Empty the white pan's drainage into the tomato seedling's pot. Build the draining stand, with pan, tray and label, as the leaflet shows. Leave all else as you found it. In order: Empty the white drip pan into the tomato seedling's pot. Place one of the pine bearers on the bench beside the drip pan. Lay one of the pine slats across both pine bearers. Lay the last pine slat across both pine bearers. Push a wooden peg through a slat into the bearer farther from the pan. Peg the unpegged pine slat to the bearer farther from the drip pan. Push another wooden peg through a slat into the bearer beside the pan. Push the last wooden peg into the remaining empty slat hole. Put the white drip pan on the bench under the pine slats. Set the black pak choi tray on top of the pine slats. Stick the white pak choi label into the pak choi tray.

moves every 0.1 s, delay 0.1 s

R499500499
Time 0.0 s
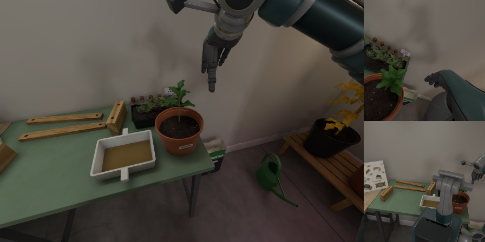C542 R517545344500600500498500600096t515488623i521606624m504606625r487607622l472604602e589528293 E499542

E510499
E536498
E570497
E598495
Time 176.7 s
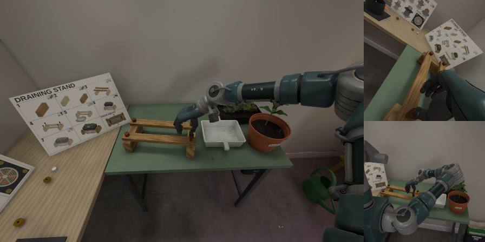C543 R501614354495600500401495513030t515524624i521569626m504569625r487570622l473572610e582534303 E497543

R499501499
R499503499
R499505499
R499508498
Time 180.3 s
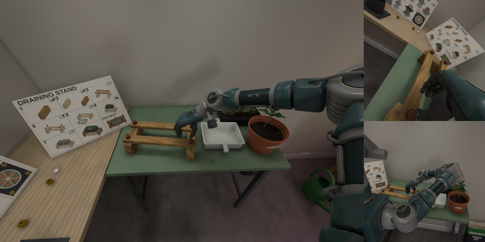C543 R501620354495600500401495513032t514522625i521569626m504569625r487570622l473572610e581538304 E497543

R499474499e500477500
R499477499e500480500
R499481499e500483501
R499481498e500482501
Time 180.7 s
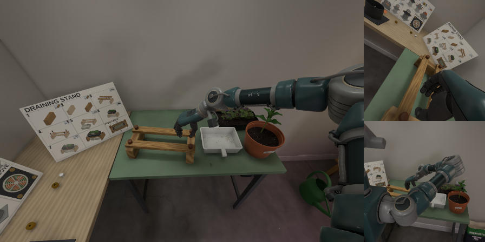C543 R501619354495600500401495513030t514524625i521569626m504569625r487570622l473572610e581537304 E497543

R499479499e500481501
R499477499e500480500
R499479499e500482501
R499478498e500481501
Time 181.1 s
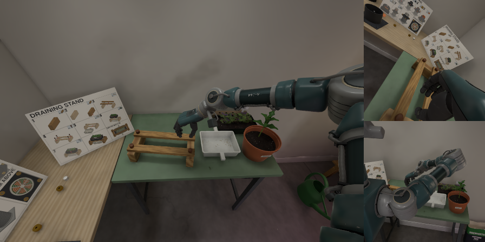C543 R501619354495600500401495513030t514524625i521569626m504569625r487570622l473572610e581537304 E497543

R499479498e500480501
R499477499e500479501
R499477499e500479501
R499476499e500479501
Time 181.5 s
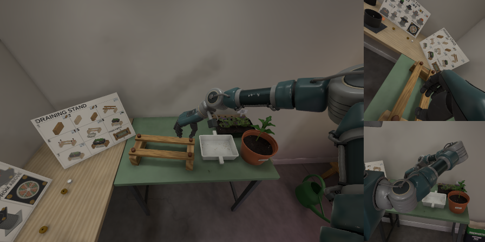C543 R501620354495600500401495513030t514524625i521569626m504569625r487570622l473572610e581537304 E497543

R499480498e500481501
R499485498e499485502
R499493499
hold
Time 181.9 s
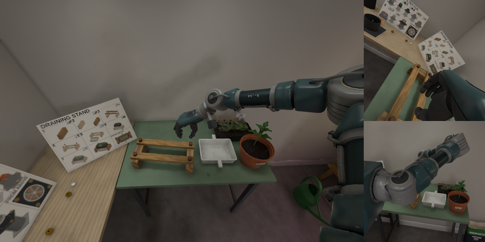C543 R501621354495600500401495513030t514524625i521569626m504569625r487570622l473572610e581538304 E497543

hold
hold
R499498498
Ri500499500r500499500l499499500
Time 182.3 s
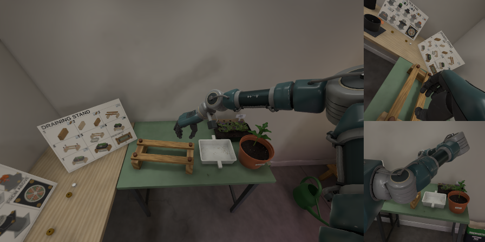C543 R501621354495600500401495513030t514524625i521569626m504569625r487570622l473572610e581538304 E497543

R501501499500502500500t501497500i500503500m500503500r500503500l499503500
R505506499500505501500
R511512500501509502500
R517518500501513504500
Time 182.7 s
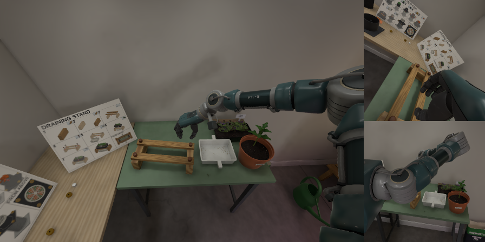C543 R502622354494600500401494516034t515522625i521571626m504571625r487572622l472574610e582538304 E497543

R521521501502517505500
R522524501502518505500
R521524501502518504500
R521524501503518504500
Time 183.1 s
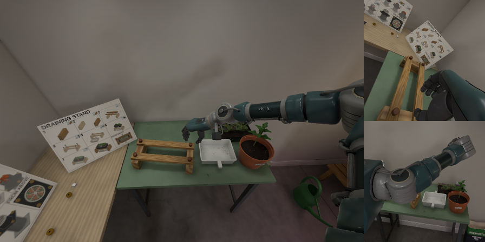C543 R510630355488599504408488537036t515521625i521572626m504572625r487573622l472575610e588542300 E497543

R521523501503518504500
R521523501503518504500
R521524501503518503500
R521524501504518503500
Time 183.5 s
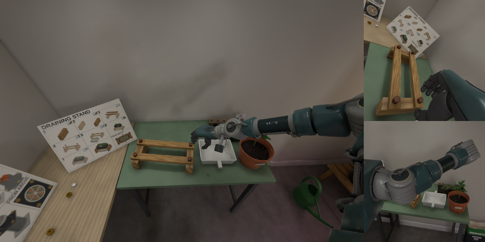C543 R519640357484598511421481558036t515521625i521572626m504572625r487573622l472575610e593546297 E497543

R521523501504518503500
R521523501504518503500e513524491
R520523501504518503500e513530490
R521524501505518503500
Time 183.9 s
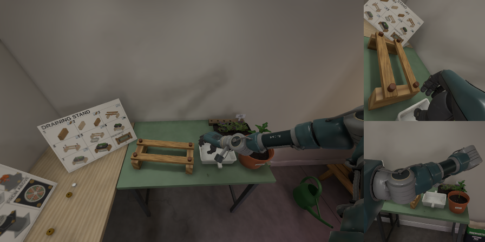C543 R528651358484597520440474575036t515521625i521572626m504572625r487573622l472575610e596553295 E497543

R520524501505518502500e513537485
R520523501505518502500e512540483
R520525501505518501500e509540483
R519528501505517501500e502536489
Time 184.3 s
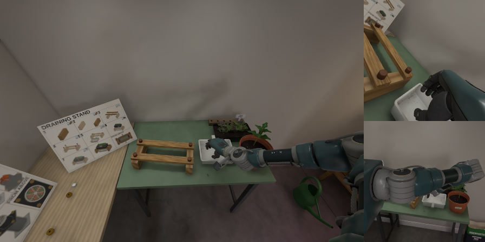C543 R537661360487595529462468587036t515521625i521572626m504572625r487573622l472575610e602567289 E497543

R513528500504513501500e496529496
R506525500502507501500e493521501
R500516500501502500500
R499507499
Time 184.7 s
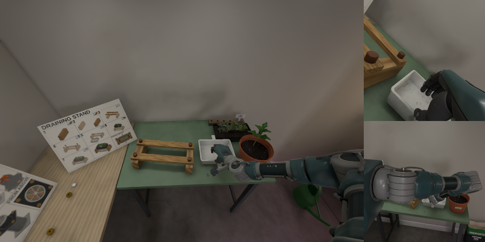C543 R544672361491593536479463591036t515521625i521572626m504572625r487573622l472575610e601579287 E497543

hold
R499499499
hold
R500503500
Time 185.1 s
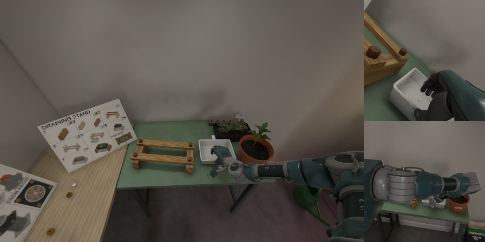C543 R544674361492593536479463590036t515521625i521572626m504572625r487573622l472575610e600580287 E497543

R500510500
R500516499
R500519499
R500519499
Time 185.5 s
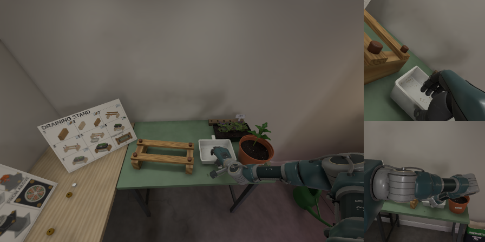C543 R544678361492593536479463590036t515521625i521572626m504572625r487573622l472575610e599583288 E497543

R499517499e492512503
R499512499
hold
hold
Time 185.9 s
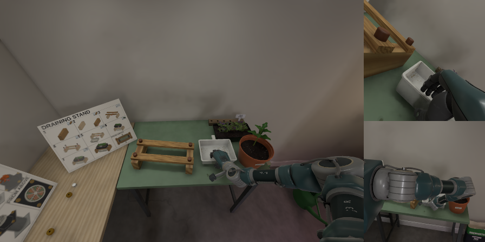C543 R544685361492593536479463590036t515521625i521572626m504572625r487573622l472575610e596587288 E497543

R499499499
Rt500503500i500499500m500499500r500499500
Rt500508500i500494500m500495500r500495500l500496500
hold
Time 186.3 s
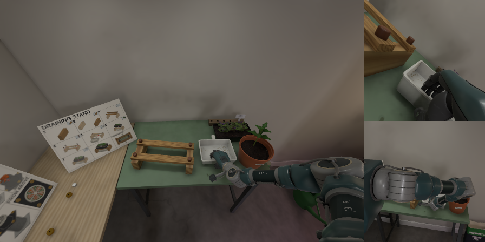C543 R544685361492593536479463590036t515522625i521572626m504572625r487573622l472575610e596588288 E497543

Rt499507500i500494500m500495500r500495500l500495500
Rt499506500i500494500m500495500r500495500l500495500
Rt500506500i500494500m500495500r500495500l500494500
Rt500506500i500494500m500495500r500495500l500494500
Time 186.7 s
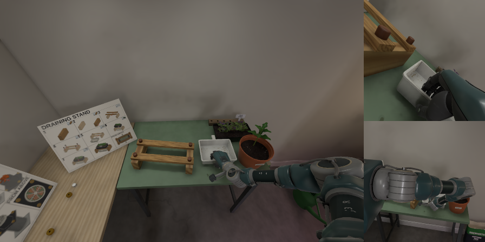C543 R544685361492593536479463590020t515531625i521565626m504566625r487566622l472569610e596588288 E497543

Rt500506500i500494500m500495500r500495500l500494500
Rt500506500i500494500m500495500r500494500l500494500
Rt500507499i500494500m500495500r500494500l500494500
Rt500506499i500493500m500495500r500494500l500494500
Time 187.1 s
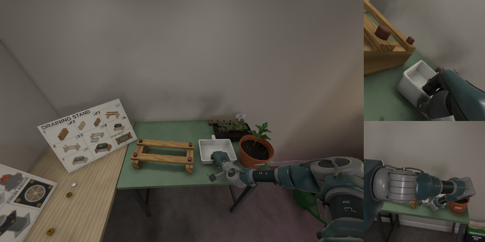C543 R544685361492593536479463590006t515537625i521557626m504559626r487560622l472561610e596588288 E497543

Rt500503499i500498499m500494500r500494500l500494500
Rm500494500r500495500l500495500
Rt501512496i499491497m500498499r500494500l500494500
Rt503526488i498483494m500496496
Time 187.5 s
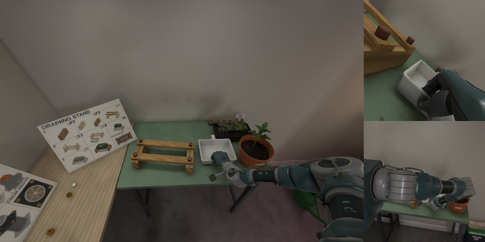C543 R544685361492593536479463590001t515539625i521556626m504553626r487552622l472554610e596588288 E497543

Rt505538479i498476490m501493494
R499492499t505539478i498476489m501492495r502493497
R499482499t505537479i499475488
R499469499
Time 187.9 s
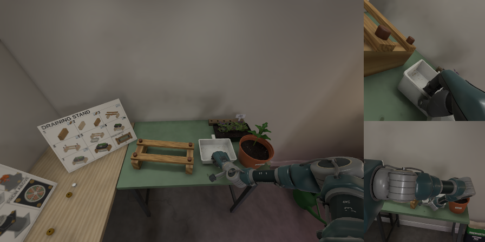C543 R544684361492593536479463591000t516542624i521555627m505553624r487550623l472550610e596587288 E497543

R499459499e514473496
R497452498e514469496
R493450496e513469495
R484454489e512478492
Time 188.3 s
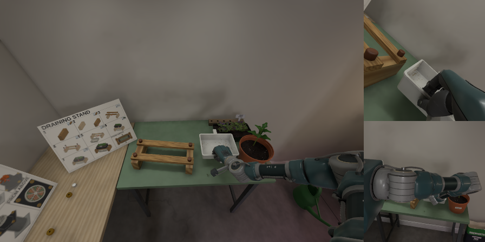C543 R544670361492593536479463590000t516542624i521555626m505552624r488549622l472550610e602577286 E497543

R473460481501501500500e507489494
R463470474501502500500e500497501
R456478470500502500500e492501510
R452484468500502500500e483506518
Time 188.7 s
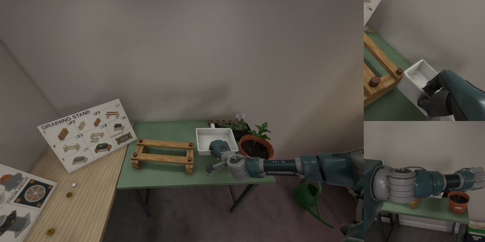C543 R535653354492593536480463591000t516542624i521555626m505552624r488549622l472550610e604571285 E497543

R451486467500502500500e479509521
R451489466501502500500e474514523
R451491465501502500500e469517525
R451494465500502500500t503537479m500493496r501493496e462520526
